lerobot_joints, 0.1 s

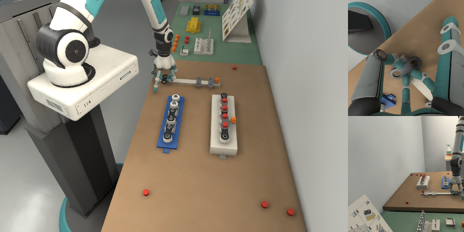R joints -86 47 109 1 23 60, 96 484 861, 0 0 -100, 91 42 0, 24, tips 0 -20 132, 104 -34 137, 11 17 132, -12 17 132, -104 -34 137. Torso joints 793. Base. Camera 711 -401 1620, -39 61 -69, 85 53 0
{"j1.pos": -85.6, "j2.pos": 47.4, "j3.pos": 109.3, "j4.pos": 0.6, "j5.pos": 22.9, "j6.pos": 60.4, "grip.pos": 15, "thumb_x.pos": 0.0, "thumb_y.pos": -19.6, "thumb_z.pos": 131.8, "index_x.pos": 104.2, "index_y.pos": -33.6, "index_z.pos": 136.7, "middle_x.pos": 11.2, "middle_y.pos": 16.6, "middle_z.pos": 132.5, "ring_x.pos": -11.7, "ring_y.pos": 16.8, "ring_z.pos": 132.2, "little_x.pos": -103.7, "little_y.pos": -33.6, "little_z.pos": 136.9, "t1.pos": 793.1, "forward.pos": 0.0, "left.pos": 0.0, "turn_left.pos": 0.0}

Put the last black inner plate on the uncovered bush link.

{"j1.pos": -85.5, "j2.pos": 47.4, "j3.pos": 109.4, "j4.pos": 0.6, "j5.pos": 23.0, "j6.pos": 60.4, "grip.pos": 6, "thumb_x.pos": 0.0, "thumb_y.pos": -16.3, "thumb_z.pos": 129.9, "index_x.pos": 98.7, "index_y.pos": -31.7, "index_z.pos": 140.6, "middle_x.pos": 9.5, "middle_y.pos": 13.0, "middle_z.pos": 130.4, "ring_x.pos": -11.1, "ring_y.pos": 14.2, "ring_z.pos": 130.5, "little_x.pos": -97.8, "little_y.pos": -31.6, "little_z.pos": 140.9, "t1.pos": 793.0, "forward.pos": 0.0, "left.pos": 0.2, "turn_left.pos": 0.0}
